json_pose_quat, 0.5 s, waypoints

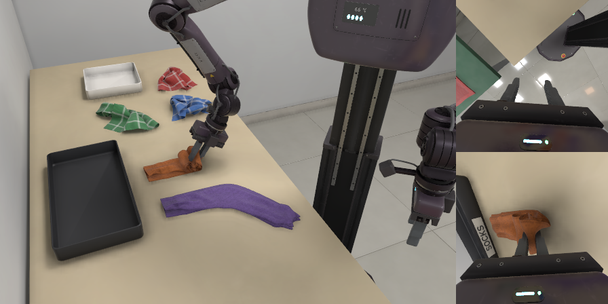R 50 -465 28, 34 -40 -85, -55 65 -53, 14. L 269 168 181, 0 1 -100, -100 0 0, 52. Base. Camera 942 28 803, -74 -31 -60, -39 92 0
{"right": {"position": [0.050, -0.465, 0.028], "rotation": [0.095, -0.333, 0.903, -0.256], "gripper": 0.014}, "left": {"position": [0.269, 0.168, 0.181], "rotation": [0.001, -0.706, 0.708, 0.002], "gripper": 0.052}, "base": [0.000, 0.000, 0.000]}

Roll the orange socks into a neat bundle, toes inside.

{"right": {"position": [0.060, -0.475, 0.048], "rotation": [0.067, -0.352, 0.918, -0.170], "gripper": 0.011}}
